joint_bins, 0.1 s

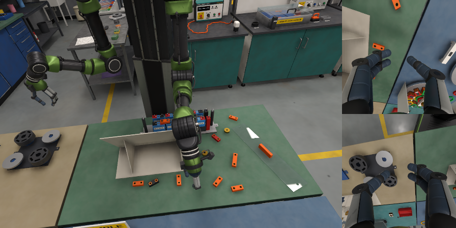R joints 33 -12 130 -24 -85 -146, 340 -439 265, 0 0 -100, -31 95 0, 38, tips 0 -28 146, 12 26 147, -12 26 146. L joints 16 1 100 -13 -63 -161, 514 371 165, 0 0 -100, 83 56 0, 34, tips 0 26 145, 12 -25 146, -12 -25 146. Torso joints 813. Base. Camera 869 449 859, -68 -26 -69, -30 95 -7

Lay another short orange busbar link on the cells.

128 128 129 128 128 128 75 128 128 128 128 128 128 128 128 128 128 128 128 128 128 128 69 128 128 128 128 128 128 128 128 128 128 127 130 128
